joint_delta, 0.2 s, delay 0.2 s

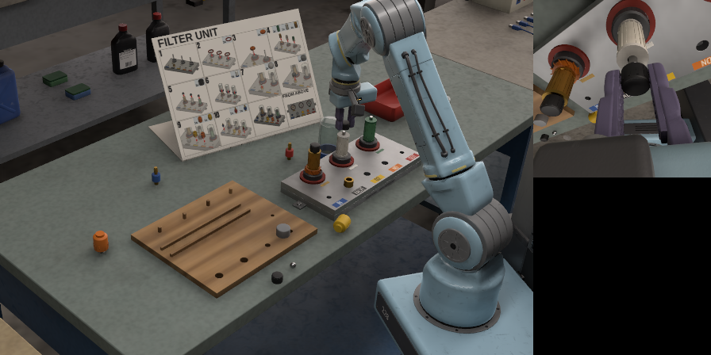R joints 61 32 -32 102 5 60 -38, 120 -498 984, 0 -1 -100, -98 -17 0, 20. Torso joints 512. Base. Camera 802 1040 1918, -26 -80 -55, -96 29 4

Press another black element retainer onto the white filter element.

R503508504505510486501492 B500500500
